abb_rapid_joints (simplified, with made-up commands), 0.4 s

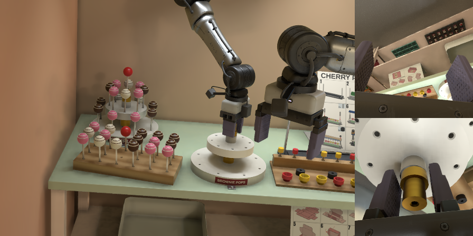R joints -13 57 -71 111 4 -54 -17, 54 -295 134, 0 0 -100, -100 -7 0, 38. L joints 49 18 -58 80 49 -96 48, 561 100 366, 0 0 -100, 0 -100 0, 94. Torso joints 745. Base. Camera 1417 456 724, -77 -54 -34, -60 80 8
T_ROB_R: MoveAbsJ [-12.9,56.6,-70.9,110.9,4.1,-53.7,-17.1], v10, fine, tool0;
T_ROB_R: g_MoveTo 38.4;
T_ROB_L: MoveAbsJ [48.8,18.2,-58.3,79.5,48.8,-95.9,47.9], v10, fine, tool0;
T_ROB_L: g_MoveTo 94.0;
Set_torso [745.3];
Set_base [0.0,0.0,0.0];

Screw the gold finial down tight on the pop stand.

T_ROB_R: MoveAbsJ [-13.6,56.5,-69.9,110.9,4.4,-53.8,-14.8], v10, fine, tool0;
T_ROB_R: g_MoveTo 23.9;
